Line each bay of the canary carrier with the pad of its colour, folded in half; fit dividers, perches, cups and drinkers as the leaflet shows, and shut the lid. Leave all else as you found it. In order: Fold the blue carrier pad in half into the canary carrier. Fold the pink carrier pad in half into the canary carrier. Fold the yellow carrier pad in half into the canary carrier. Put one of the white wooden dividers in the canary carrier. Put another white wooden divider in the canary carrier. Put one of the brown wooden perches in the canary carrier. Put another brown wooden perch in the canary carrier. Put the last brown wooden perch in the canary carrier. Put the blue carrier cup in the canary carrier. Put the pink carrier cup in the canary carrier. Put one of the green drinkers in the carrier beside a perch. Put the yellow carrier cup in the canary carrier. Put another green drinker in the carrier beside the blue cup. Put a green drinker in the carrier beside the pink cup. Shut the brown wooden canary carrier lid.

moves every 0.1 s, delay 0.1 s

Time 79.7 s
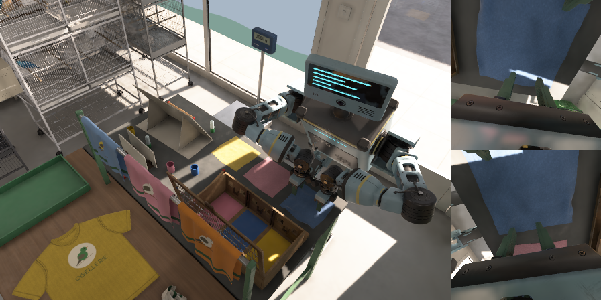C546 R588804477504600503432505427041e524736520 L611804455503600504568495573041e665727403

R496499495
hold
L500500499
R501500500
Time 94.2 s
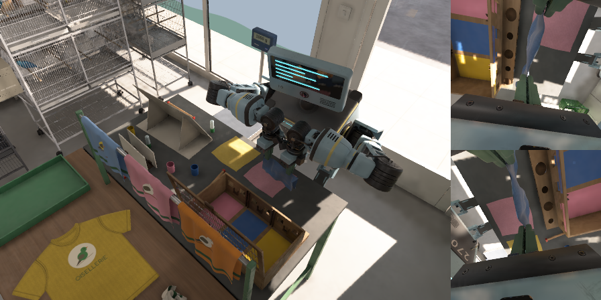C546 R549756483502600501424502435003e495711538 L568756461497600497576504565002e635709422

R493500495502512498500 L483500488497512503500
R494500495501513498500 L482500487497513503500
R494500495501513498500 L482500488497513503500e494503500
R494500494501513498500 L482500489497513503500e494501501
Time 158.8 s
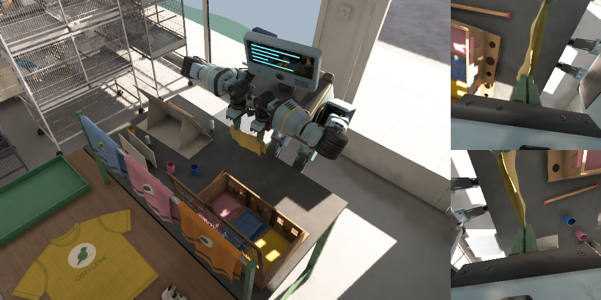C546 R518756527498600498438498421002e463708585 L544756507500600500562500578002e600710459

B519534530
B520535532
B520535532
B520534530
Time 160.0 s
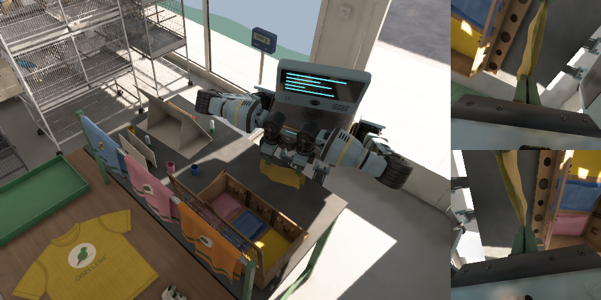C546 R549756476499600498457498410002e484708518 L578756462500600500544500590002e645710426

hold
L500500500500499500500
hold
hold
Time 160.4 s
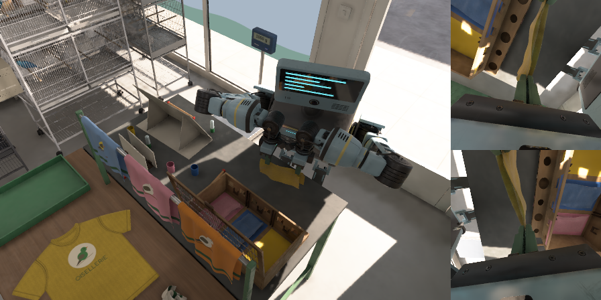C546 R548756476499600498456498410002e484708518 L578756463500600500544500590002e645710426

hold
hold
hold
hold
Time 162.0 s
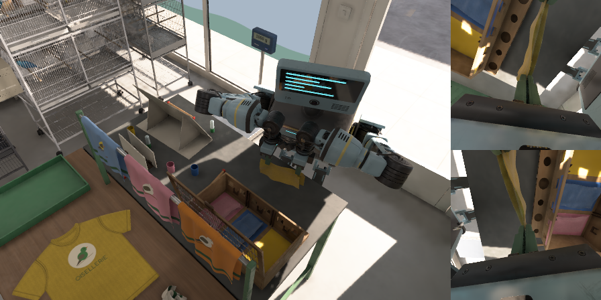C546 R548756476499600498457498410002e484708518 L578756462500600500543500590002e645710426

R496500478496492502500 L500500486500492500500
R495500472495490502500 L500500483500490500500
R495500467494488503500 L500500480500488500500
R495500464494487503500e507504488 L499500479500487500500
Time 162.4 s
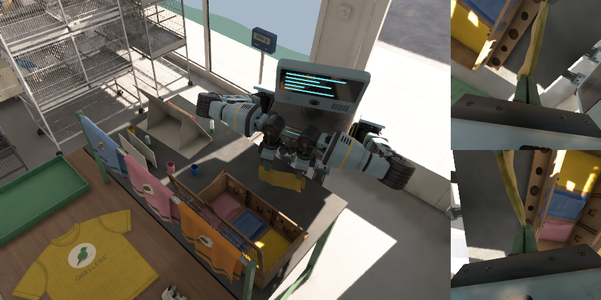C546 R546756465497600492470491405002e485710515 L578756456500600500531500595002e648711426

R495500463494487503500e507503489 L499500478500487500500
R495500463493488502500e507504489 L499500478500487500500
R496500463493488502500e507505489 L498500478500487500500
R496500463494487502500e507507488 L498500478499487500500
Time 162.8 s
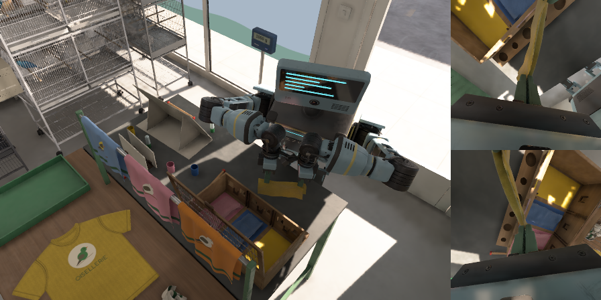C546 R545756449496598482489482402002e488712510 L577756446500600501511499599002e651712425

R496500463494487502500e508506488 L497499479499487500500
R496500465494487502500 L496499480500486500500
R496500468495488502500 L495500483500487500500
R495500469495488502500 L494500485500487500500
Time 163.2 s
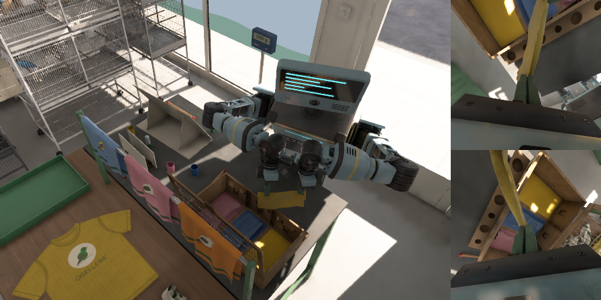C546 R543756435498597475507475403002e492715504 L576756438500600500493500600002e651712425

R495500471495487502500 L493501487500487500500
R495500472495487501500 L492501487500487500500e494496502
R495500473495488501500 L492500487500487500500
R496501473495488501500 L492500488500487500500
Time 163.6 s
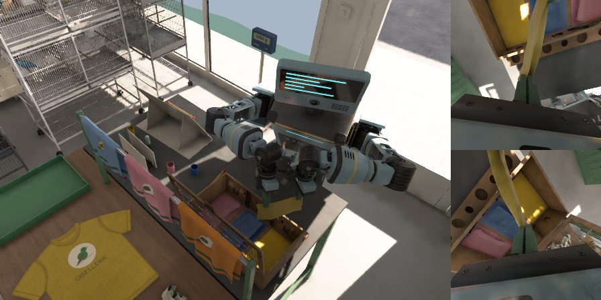C546 R542756422501595468526469409002e494718500 L573756432500600500473500596002e649712425

R496501472495488501500 L491501487500487500500
R496501473496488501500 L491500487500487500500
R497500473495488501500e510504491 L490500487500487500500
R497500473495488501500 L490500487500487500500
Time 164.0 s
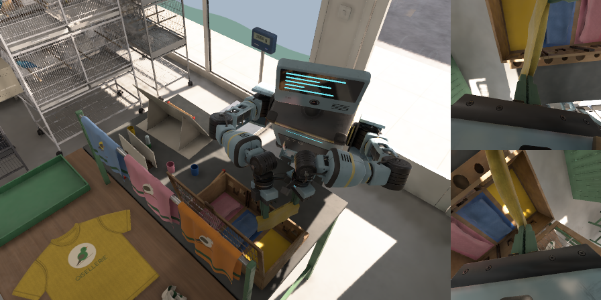C546 R540757408508592463544463418002e498722496 L568756425499600500452499588002e646712426

R497500473495488501500 L490501486500487500500
R498502473495489500500 L490502486499487500500
R499506474495490500500 L491506486500488500500
R500511476496491501500 L493510486500490500500
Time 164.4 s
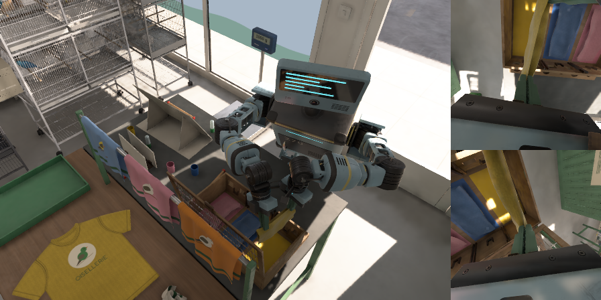C546 R539757397515590459558458430002e504725491 L564757419499600500436500577002e641712426

R501516478496494501500 L496517485500492500500e495505499
R502522481497496500500 L499522486500495500500
R503526486498497500500 L502526489500497500500
R505529489 L504528492
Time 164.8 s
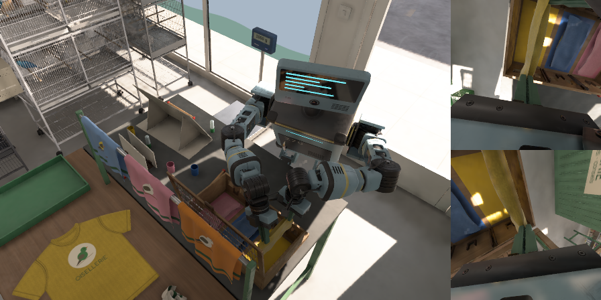C546 R540765388519588457564455438002e511731486 L562765412499600500428499569002e638715426

R506529492 L506529494
R507528493e506510496 L507529494
R506526494e507510495 L507527495
R505523495 L506524496
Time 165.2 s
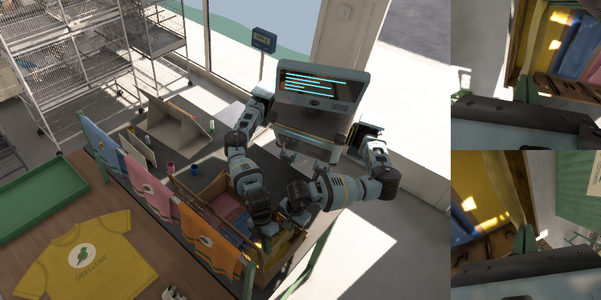C546 R543778384519588456565455438002e514737484 L565777409499600500427500569002e641722423

R504518496 L505519497
R503513497 L504514498
R501507498 L502507500
hold
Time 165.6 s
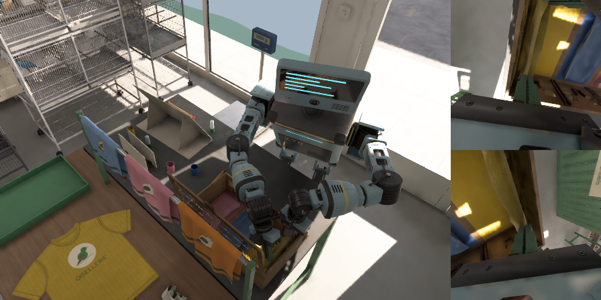C546 R545785383519588456565455438002e516741482 L567785408499600500428499569002e643726421

hold
hold
hold
hold
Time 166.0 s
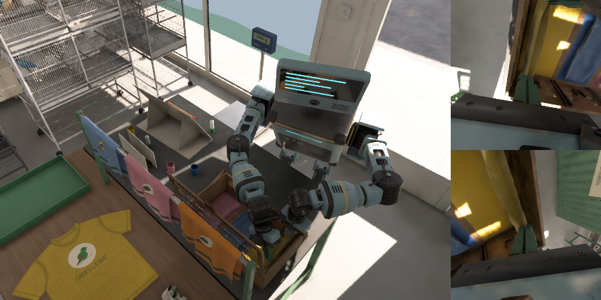C546 R545785383519588456565455438002e516742482 L567785408499600500428499569002e643726421

hold
hold
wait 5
R499501500 L500502501
R499504501 L499504501
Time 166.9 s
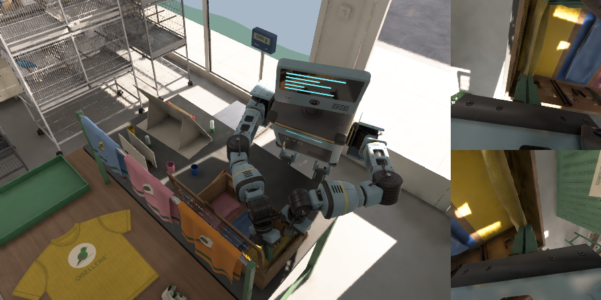C546 R545785383519588456565455438002e516742482 L567785408499600500428499569002e643726421

R498507501 L499506502
R497508502500500501500 L498508503e498499501
R496509504 L497509505501500500500e496502500
R494508505499501501500 L495508506e496504500
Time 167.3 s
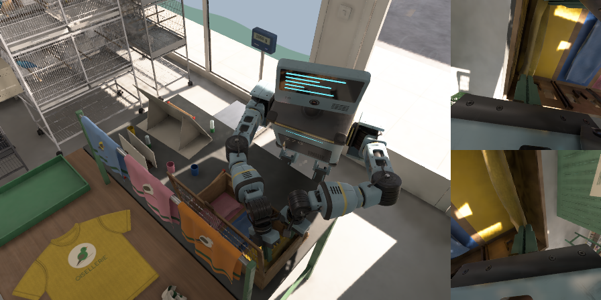C546 R544788384519588456565455438002e515743483 L566787408499600500428499569002e642727421

R493506506499501501500 L493507507e496502501
R493508507 L493508508501500500500
R492505507500500501500 L493505508
R492506507 L493506508
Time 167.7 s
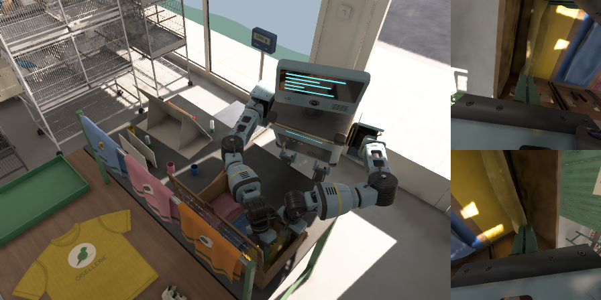C546 R542791386518588455565456438002e510745485 L563791411499600501428498569002e640728421

R493506507499501501500 L493507508
R492507506e489499506 L493507507500500501500
R493508506500500501500 L494508507501500501500
R493507506500500501500 L494508507
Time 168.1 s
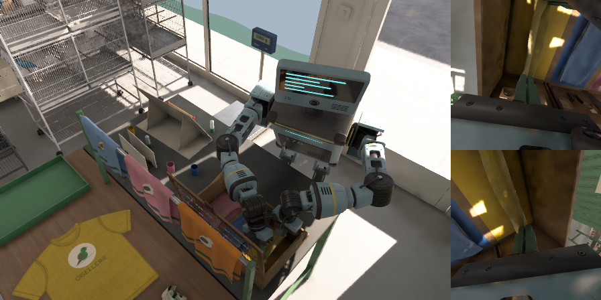C546 R538794389516588455565456438002e505745488 L560794414498600501428498569002e638730422

R493509506 L493509507
R492508506 L493508507
R493508506499500501500 L494508507
R493507506 L494508507501500501500
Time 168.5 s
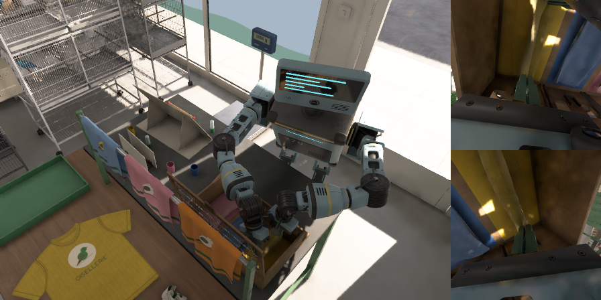C546 R535798392515588455565457438002e501747490 L557797417497600502428497569002e635732422

R493508506500501501500 L494509506
R493508505500501501500 L494509506
R494509505 L494509506
R494510505500500501500 L495509506
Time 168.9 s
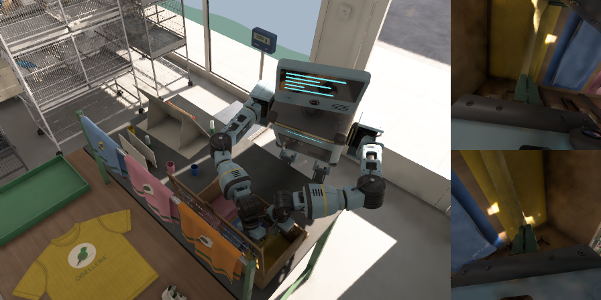C546 R533801395514588454565457437002e498748492 L554801419496600503428496569002e632734422

R494510505 L495510506
R494509505499501501500 L495510505501500500500
R495508504 L495509505
R496507504 L496507505
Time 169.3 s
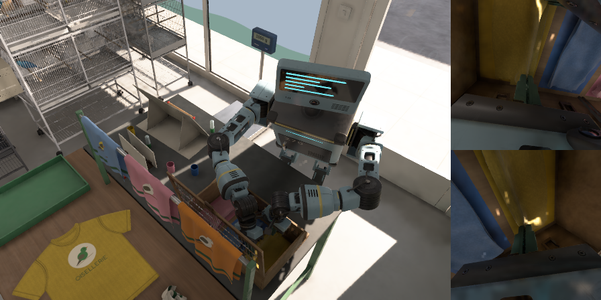C546 R530806397513588454565458437002e495750494 L552805422496600503428495569002e630737423

R496506503500500501500 L497506503500500501500
R497506502 L498504502
L499502502
Le498496501
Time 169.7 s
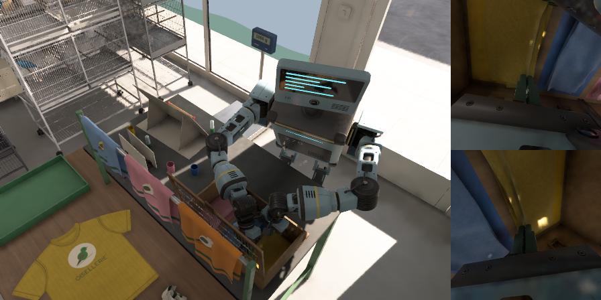C546 R529808399512588454566458437002e494751496 L550808423495600503428495569002e629738423

hold
hold
R500501499 L501504500
R500502499 L501506499
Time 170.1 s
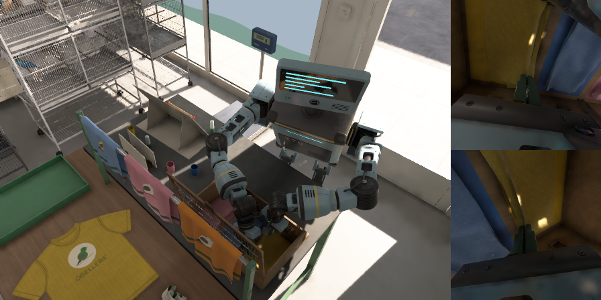C546 R529808399512588454566458437002e494752496 L550808423495600503428494569002e628737424

R500502499 L502507499
R500502498 L502506498
R501502498 L503504497
R502502497 L505502496
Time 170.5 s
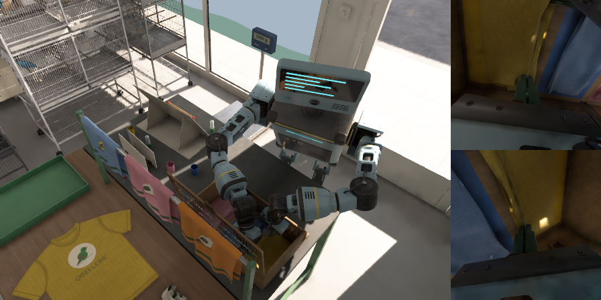C546 R529809398512588454566458437002e494752495 L551810423495600503428494569002e629739423

R502502496 L506502495
R502502496 L505502495
R502502497 L505503496
R501502497 L504503496
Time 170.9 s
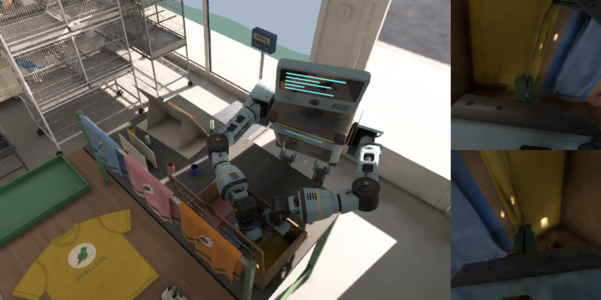C546 R530809397512588454566458437002e495752494 L552810421495600503428494569002e630739423

L503502497
hold
R500502499
hold
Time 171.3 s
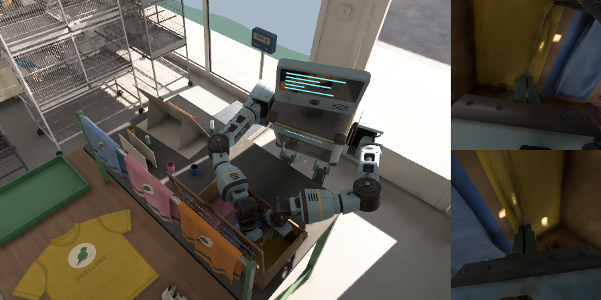C546 R530809397512588454566458437002e496752494 L553810420495600503428494569002e631739422

hold
R499499500 L500498500
R498497501500500500529 L499495501501500499529
R498497500 L499495502
L500497501500500500500
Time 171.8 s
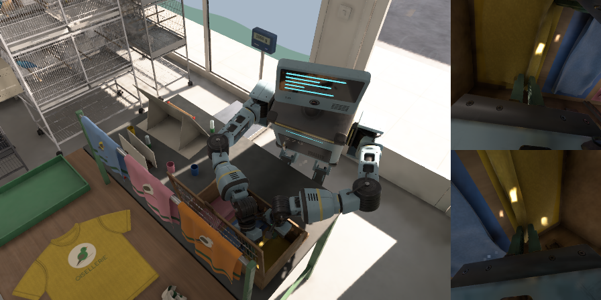C546 R530808397512588454566458437018e495752494 L553809421496600504428494569018e631738423

hold
R500500500 L500499499
R500495500e499493501 L499494499
R500488500 L500487500
